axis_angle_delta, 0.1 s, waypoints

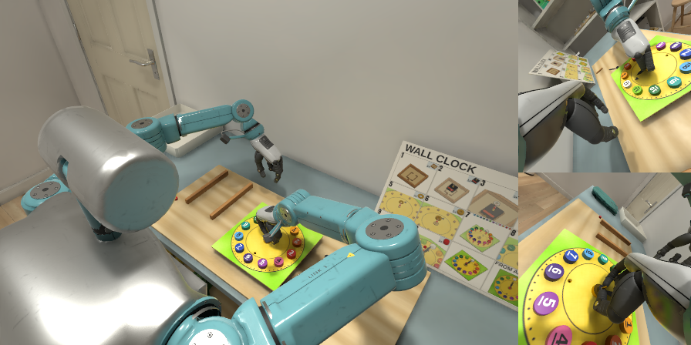R 479 -10 52, 0 0 -100, 31 95 0, 2, tips 18 34 106, 18 58 108, 6 45 63. L 626 101 125, 0 -1 -100, -8 100 -1, 19, tips 15 -23 124, 15 -71 125, 6 -43 74. Base. Camera -9 -421 801, 58 52 -62, 64 -77 -4

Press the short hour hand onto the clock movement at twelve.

right position: 0.0 0.0 -0.4; rotation: 0.55 0.44 -0.71 0.7; gripper: 0.0; thumb: 0.1 0.6 -0.2; index: 0.2 -0.9 -0.4; middle: 0.0 0.0 0.0
left position: -0.1 0.0 0.1; rotation: 0.18 0.04 0.98 0.5; gripper: 1.8; thumb: 0.0 0.0 0.0; index: 0.0 0.2 0.0; middle: 0.0 0.0 0.0
base: 0.0 0.0 0.0
